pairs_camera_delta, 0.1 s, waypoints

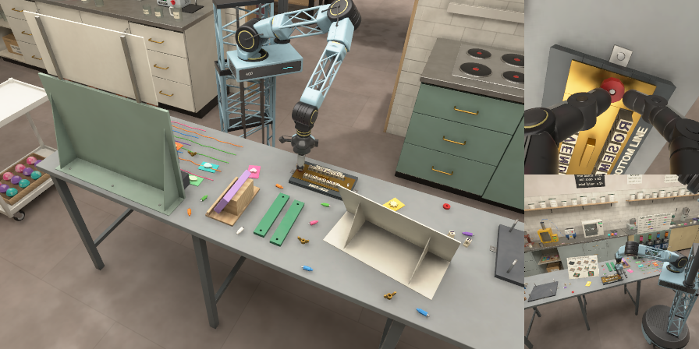R 176 -40 1755, 2 73 68, 19 -67 72, 11, tips 0 -13 172, 30 126 155, 0 22 177, -30 126 156. Base. Camera 1192, -1 -75 -66

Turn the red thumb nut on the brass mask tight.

position x=-1 y=-6 z=-5 rotation rx=+0.3 ry=-4.2 rz=-4.0 grip=+11 thumb thumb_x=+0 thumb_y=-9 thumb_z=+2 index index_x=+0 index_y=+0 index_z=+0 middle middle_x=+0 middle_y=+5 middle_z=+0 ring ring_x=+0 ring_y=-1 ring_z=+1 | base forward=+0 left=+0 turn_left=+0.0
